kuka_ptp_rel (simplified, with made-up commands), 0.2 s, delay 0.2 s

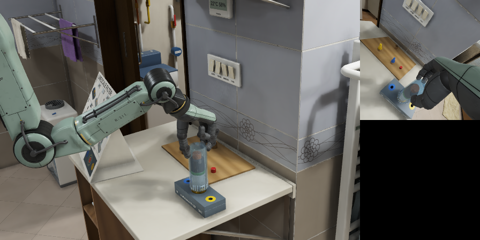R joints 20 4 112 18 -83 -27, 563 -93 186, 1 0 -100, 98 18 1, 48, tips 20 21 149, 31 88 150, 8 89 149, -13 52 67. Torso joints 838. Base. Camera 6 -1056 753, 43 81 -39, 87 -49 -7

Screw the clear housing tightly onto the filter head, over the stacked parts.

PTP_REL {A1 0.01, A2 0.30, A3 1.06, A4 -0.03, A5 -1.25, A6 0.40}
GRIP(33.8)
